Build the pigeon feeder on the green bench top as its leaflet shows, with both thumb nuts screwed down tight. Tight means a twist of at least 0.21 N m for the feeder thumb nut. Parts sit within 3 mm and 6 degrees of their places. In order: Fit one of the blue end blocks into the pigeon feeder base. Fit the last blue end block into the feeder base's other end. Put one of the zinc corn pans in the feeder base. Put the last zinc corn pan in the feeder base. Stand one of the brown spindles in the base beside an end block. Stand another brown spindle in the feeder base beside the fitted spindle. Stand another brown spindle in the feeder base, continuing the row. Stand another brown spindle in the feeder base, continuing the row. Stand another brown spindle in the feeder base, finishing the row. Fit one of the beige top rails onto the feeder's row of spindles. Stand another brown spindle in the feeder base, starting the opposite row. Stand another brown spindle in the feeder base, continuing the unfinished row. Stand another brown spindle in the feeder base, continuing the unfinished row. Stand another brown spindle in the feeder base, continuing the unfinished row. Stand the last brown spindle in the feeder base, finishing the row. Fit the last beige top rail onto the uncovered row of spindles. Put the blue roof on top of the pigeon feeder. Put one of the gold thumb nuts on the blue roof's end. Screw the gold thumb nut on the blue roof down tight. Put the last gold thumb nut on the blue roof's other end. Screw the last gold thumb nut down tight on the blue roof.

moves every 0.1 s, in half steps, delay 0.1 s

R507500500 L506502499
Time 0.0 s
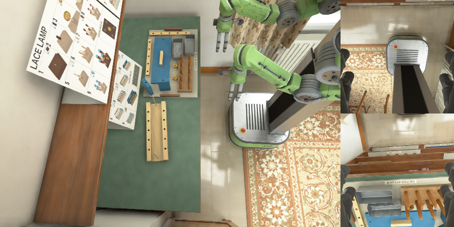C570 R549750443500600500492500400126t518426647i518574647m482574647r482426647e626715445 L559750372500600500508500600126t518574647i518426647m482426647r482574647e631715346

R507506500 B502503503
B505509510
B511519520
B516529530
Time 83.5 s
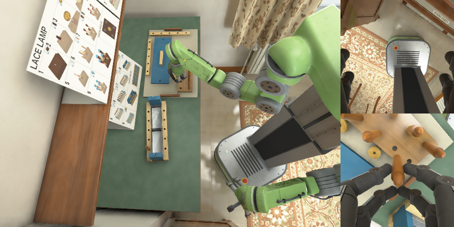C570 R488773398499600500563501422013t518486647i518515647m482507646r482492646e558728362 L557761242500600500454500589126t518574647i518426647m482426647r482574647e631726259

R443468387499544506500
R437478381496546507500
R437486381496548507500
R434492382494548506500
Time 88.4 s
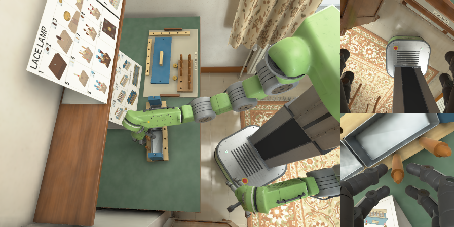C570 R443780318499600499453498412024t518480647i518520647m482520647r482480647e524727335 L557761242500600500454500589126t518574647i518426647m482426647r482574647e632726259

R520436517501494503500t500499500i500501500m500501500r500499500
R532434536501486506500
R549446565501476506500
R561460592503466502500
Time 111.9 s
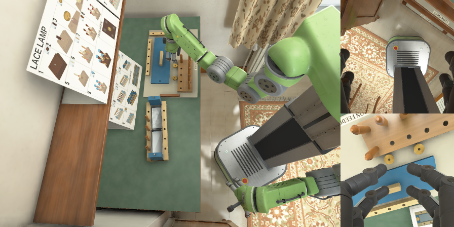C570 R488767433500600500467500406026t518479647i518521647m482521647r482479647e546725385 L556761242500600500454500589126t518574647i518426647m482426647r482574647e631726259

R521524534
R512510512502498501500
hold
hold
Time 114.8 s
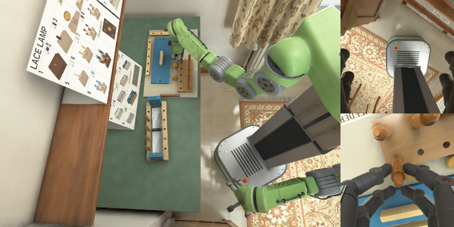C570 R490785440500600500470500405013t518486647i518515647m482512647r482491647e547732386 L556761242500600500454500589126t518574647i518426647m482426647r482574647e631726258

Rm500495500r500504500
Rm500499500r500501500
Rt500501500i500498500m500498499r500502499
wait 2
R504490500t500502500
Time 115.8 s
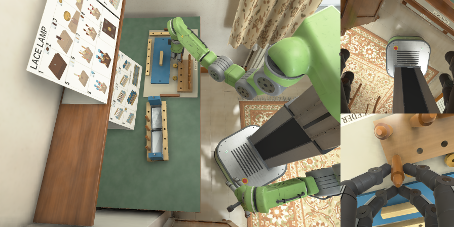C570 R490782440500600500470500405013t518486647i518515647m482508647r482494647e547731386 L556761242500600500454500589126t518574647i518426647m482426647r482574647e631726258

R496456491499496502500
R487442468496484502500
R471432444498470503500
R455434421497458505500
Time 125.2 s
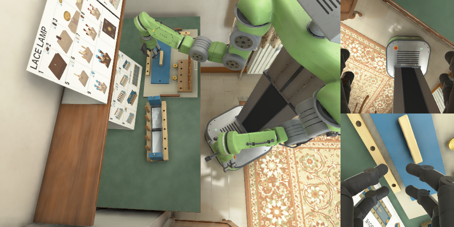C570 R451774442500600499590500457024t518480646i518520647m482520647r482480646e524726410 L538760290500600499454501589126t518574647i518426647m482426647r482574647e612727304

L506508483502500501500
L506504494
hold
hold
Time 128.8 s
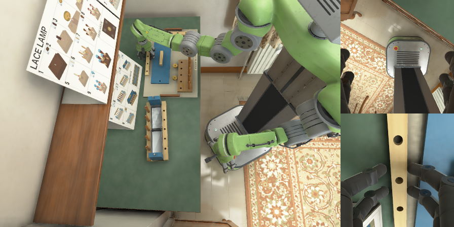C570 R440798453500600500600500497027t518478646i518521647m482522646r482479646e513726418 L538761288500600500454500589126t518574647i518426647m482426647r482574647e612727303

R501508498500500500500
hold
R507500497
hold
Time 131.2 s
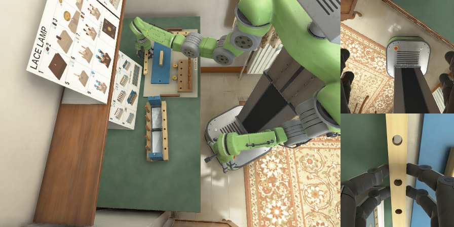C570 R441786446497600499600503501015t518486646i518517646m482517646r482485645e517726414 L538761288500600500454500589126t518574647i518426647m482426647r482574647e612726303

R551430390494480506500
R550438385495480504500
R547442381493480503500
R544446379494480501500
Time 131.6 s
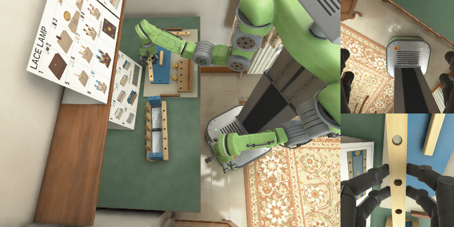C570 R450772423492600496599509514015t518486646i518517646m482517646r482485645e530728403 L538761287500600500454500589126t518574647i518426647m482426647r482574647e612726303

R537450375494484501500
R530454371494488501500
R524460366
R514466363499498497500
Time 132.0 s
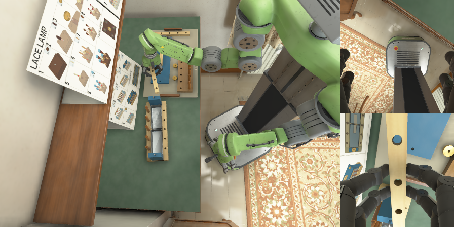C570 R456762397490599493597511522015t518486646i518517646m482517646r482485645e537727394 L538761288500600500454500589126t518574647i518426647m482426647r482574647e612726303

R503476361504502498500
R495484359507506497500
R490494360507508497500
R486500360506510494500
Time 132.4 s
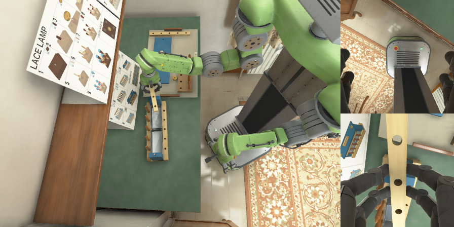C570 R454759369492600498598508519015t518486646i518517646m482517646r482485645e533724384 L538761288500600500454500589126t518574647i518426647m482426647r482574647e612727303

R483510363506510494500
R482518365506510494500
R481528371501512494500
R481532385498514496500
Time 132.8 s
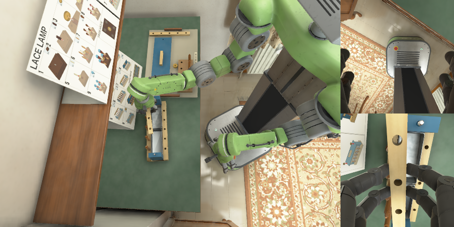C570 R450762345497600503599503513015t518486646i518517646m482517646r482485645e525722374 L538761287500600500454500589126t518574647i518426647m482426647r482574647e612727303

R489532415495514497500
R498526447494510499500
R503514476493506500500
hold
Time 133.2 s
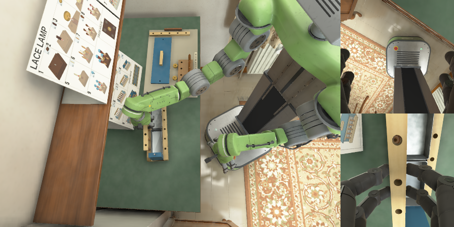C570 R447768329501600501600499505015t518486646i518517646m482517646r482485645e517722364 L538761287500600500454500589126t518574647i518426647m482426647r482574647e612727303

hold
hold
R504506505
R503514507501498498500
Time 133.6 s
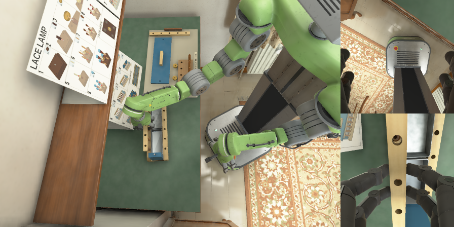C570 R447768328500600500600500504015t518486646i518517646m482517646r482485645e517723364 L538761288500600500454500589126t518574647i518426647m482426647r482574647e612726303

R504518505
R505518503
R505520503
R506520501
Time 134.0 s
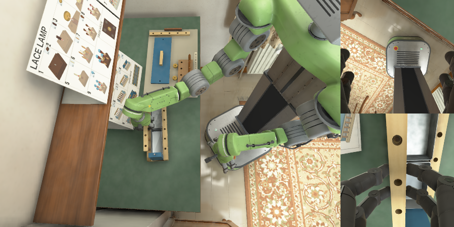C570 R446772329501600500600499505015t518486646i518517646m482517646r482485645e516724364 L538761287500600500454500589126t518574647i518426647m482426647r482574647e612727303

R506514501
hold
hold
Rt500518491i500473487m500473487r500526487
Rt500506498i500490497m500490497r500509497
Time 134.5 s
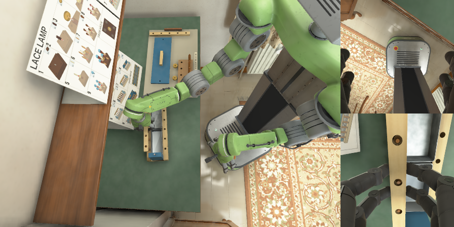C570 R446774329501600500600499505018t518484646i518518646m482518646r482484646e516726365 L538761287500600500454500589126t518574647i518426647m482426647r482574647e612727303

Rt500499500i500501500m500501500r500499500
Rt500499500i500501500r500499500
Rt500499500i500501500m500501500r500499500
Rt500498500i500501500m500502500r500498500
Rt500497500i500502500m500502500r500498500
hold
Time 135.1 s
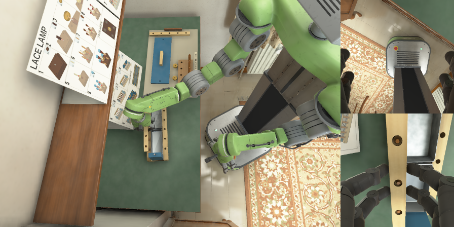C570 R446774329501600500600499505022t518482646i518520646m482520646r482482646e517726365 L538761287500600500454500589126t518574647i518426647m482426647r482574647e612727303

Rr500498500
Rt500498500r500498500
R506496501r500498500
R506484501m500501500
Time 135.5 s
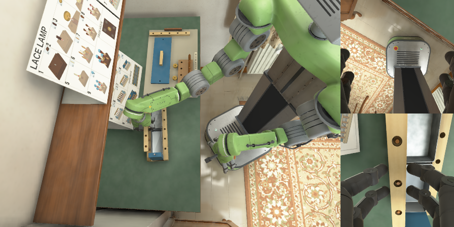C570 R446774329501600500600499505026t518479646i518521646m482521646r482480646e517726365 L538761288500600500454500589126t518574647i518426647m482426647r482574647e612726303

R508470502i500501500r500498500
R515456507500502500500
R526452511502504501500
R541454521502508501500
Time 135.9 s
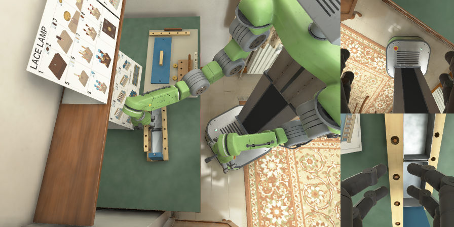C570 R448766330500600500600500504027t518479646i518522647m482522646r482478646e518723365 L538761287500600500454500589126t518574647i518426647m482426647r482574647e612726303

R553462528502510501500
R551472527500508500500
R540484520501506498500
R523494512501504498500
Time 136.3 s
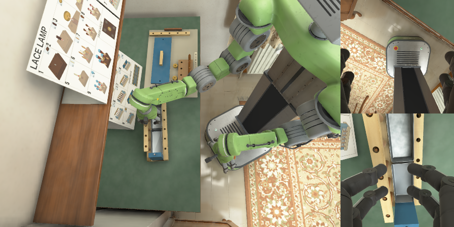C570 R456760334499600499600501498027t518479646i518522647m482522646r482478646e524723368 L538761288500600500454500589126t518574647i518426647m482426647r482574647e612726303

hold
hold
hold
hold
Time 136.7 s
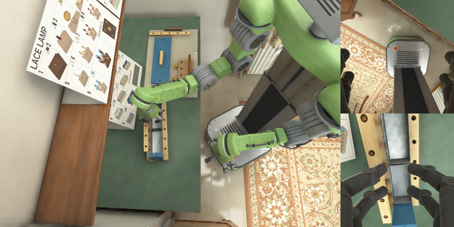C570 R457760335500600500600500497027t518479646i518522647m482522646r482478646e526722369 L538761287500600500454500589126t518574647i518426647m482426647r482574647e612727303

hold
hold
R510500504
Re483482494
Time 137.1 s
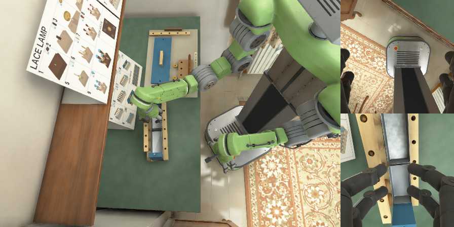C570 R457760335500600500600500497027t518479646i518522647m482522646r482478646e526722369 L538761288500600500454500589126t518574647i518426647m482426647r482574647e612727303

Re480484495
hold
hold
B501502499
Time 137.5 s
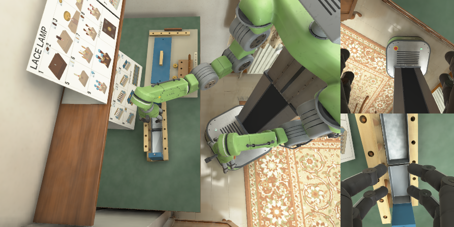C570 R457760336500600500600500497027t518479646i518522647m482522646r482478646e526721370 L538761288500600500454500589126t518574647i518426647m482426647r482574647e612726303

B502510495
B504522490
B505535484
R511498493 B507546479
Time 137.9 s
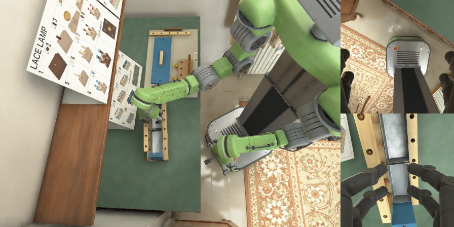C570 R458761332500600500600500494027t518479646i518522647m482522646r482478646e529721365 L538761282500600500456500590126t518574647i518426647m482426647r482574647e613726296

B509555476
B512560475
B513562473
B513563472
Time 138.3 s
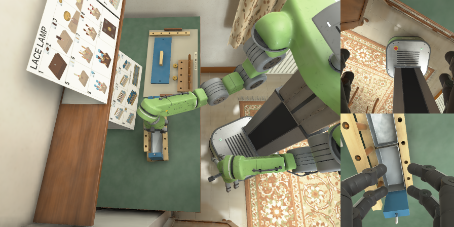C570 R465760321499600500599501488027t518479646i518522647m482522646r482478646e536721353 L541761266500600500462500592126t518574647i518426647m482426647r482574647e616726279

R502504504 B512561472
B511557474
R508500502 L508502502 B510551477
B508543482
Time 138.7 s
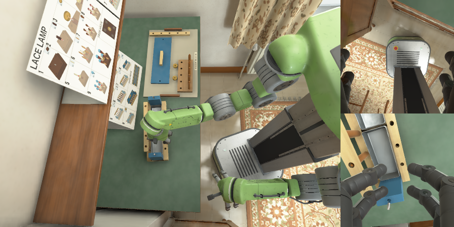C570 R469760308500600500598500480027t518479646i518522647m482522646r482478646e543721334 L540761247500600500469500595126t518574647i518426647m482426647r482574647e617726254

B506533486
B503520491
B501508496
hold
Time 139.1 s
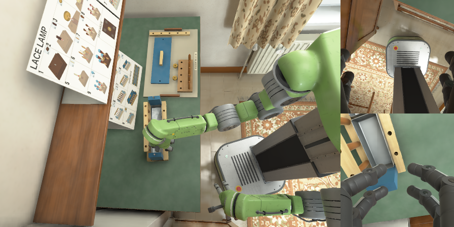C570 R471760301500600500597501477027t518479646i518522647m482522646r482478646e546721323 L540761237500600500473500596126t518574647i518426647m482426647r482574647e617726240

hold
hold
R508500498
hold
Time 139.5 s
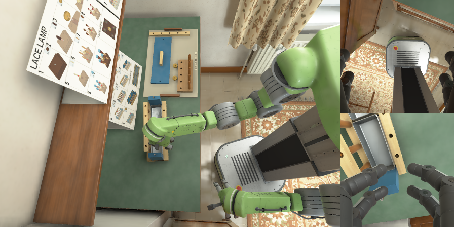C570 R470760303500600500597500477027t518479646i518522647m482522646r482478646e546721323 L540761239500600500473500596126t518574647i518426647m482426647r482574647e617726240

hold
hold
hold
R508502510t500499500 L505500503
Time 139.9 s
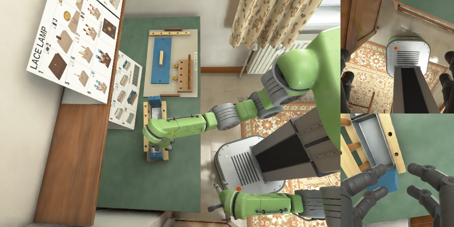C570 R471760302500600500597500477027t518479646i518522647m482522646r482478646e546721323 L540761238500600500473500596126t518574647i518426647m482426647r482574647e617726240

R513502525500504500500t500501500i500497500m500498500r500501500
R522504549500510500500t500505499i500491498m500492498r500508498
R531508583500516500500t500501500i500498500m500498500r500501500
R541512610500520500500t500499501i500502501m500501501
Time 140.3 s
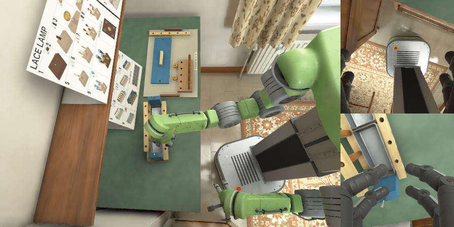C570 R473760308499600500596500473020t518481646i518517646m482518646r482481645e548722325 L540761238500600500473500596126t518574647i518426647m482426647r482574647e616726240

R546514627500524500500i500504501
R548516635501524498500
R548516635501524498500m500501500r500499501
R548516633503526499500
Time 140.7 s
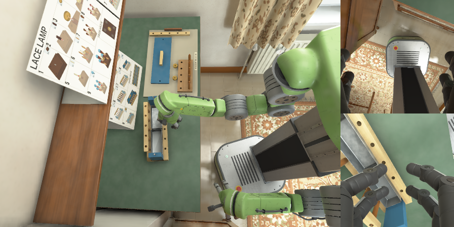C570 R481763334499600499591500458026t518479647i518521647m482520647r482479646e558725334 L540760239500600500473500596126t518574647i518426647m482426647r482574647e616726240

R548516633503526499500
R549516634503524499500
R550516632501526498500
R551518630501526498500
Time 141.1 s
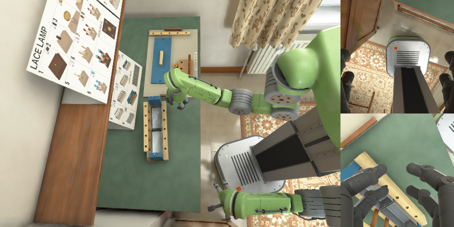C570 R491766363499600500580501440026t518479647i518521647m482521647r482478647e566728342 L540761238500600500473500596126t518574647i518426647m482426647r482574647e616726240

R553522627501524498500 L506504501
R551524616503522499500
R543522587501518498500
R533516558501514498500
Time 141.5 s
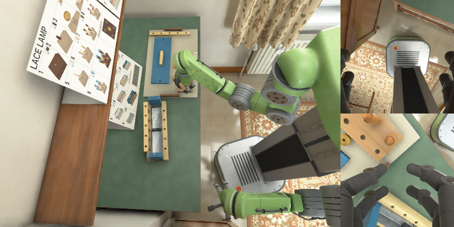C570 R499770385500600500571500429026t518479647i518521647m482521647r482478647e567729347 L540761239500600500473500596126t518574647i518426647m482426647r482574647e616726240

R520508529
R510504511
R504502500502500501500
hold
